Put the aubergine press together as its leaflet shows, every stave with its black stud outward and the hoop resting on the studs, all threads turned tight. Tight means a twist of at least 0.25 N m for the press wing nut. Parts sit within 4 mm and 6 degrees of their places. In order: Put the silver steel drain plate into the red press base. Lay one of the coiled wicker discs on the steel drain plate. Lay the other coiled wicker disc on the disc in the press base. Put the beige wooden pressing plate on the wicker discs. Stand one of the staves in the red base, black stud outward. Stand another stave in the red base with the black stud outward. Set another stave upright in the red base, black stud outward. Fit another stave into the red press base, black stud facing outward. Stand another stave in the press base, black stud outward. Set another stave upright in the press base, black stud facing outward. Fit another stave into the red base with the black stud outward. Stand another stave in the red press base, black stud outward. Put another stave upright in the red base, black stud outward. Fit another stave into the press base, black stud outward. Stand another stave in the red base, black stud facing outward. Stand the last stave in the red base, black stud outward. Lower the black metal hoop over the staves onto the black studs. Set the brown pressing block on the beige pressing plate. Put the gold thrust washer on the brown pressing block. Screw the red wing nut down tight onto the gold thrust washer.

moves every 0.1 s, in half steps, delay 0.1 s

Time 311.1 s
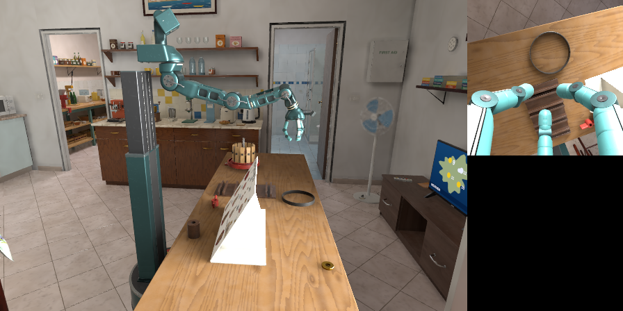C516 R579581616503598479422490438036t500474653i523513652m477513652e500535631

R500500500500500500500
R500504500
R500512500e500512500
R500524500e500524500
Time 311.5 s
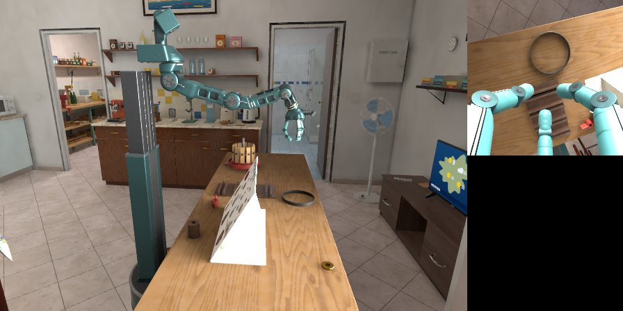C516 R579581616503598479422490438036t500474653i523513652m477513652e500535631

R500534500e500534500
R500540500e500538500
R500548500e500542500
R500548500e500542500
